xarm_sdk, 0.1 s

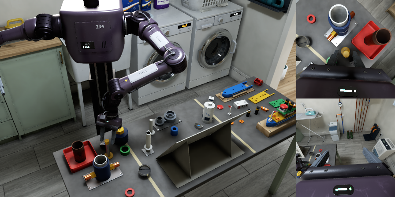R 511 -384 476, 78 35 -52, 41 -91 0, 110. L 430 29 117, 33 -17 -93, -47 -88 0, 46. Base. Camera 1372 111 1107, -78 9 -62, 11 99 1
right.set_servo_cartesian([511.0, -384.1, 476.1, 179.8, -58.5, 24.6])
right.set_gripper_position(850)
left.set_servo_cartesian([430.1, 29.2, 116.5, -179.8, -21.8, -28.3])
left.set_gripper_position(356)
base.move(0.0, 0.0, 0.0)

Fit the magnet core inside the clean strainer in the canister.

right.set_servo_cartesian([510.9, -384.1, 476.3, 179.7, -58.4, 24.7])
left.set_servo_cartesian([429.8, 28.7, 114.7, -179.9, -22.0, -28.2])
base.move(0.0, 0.1, 0.0)
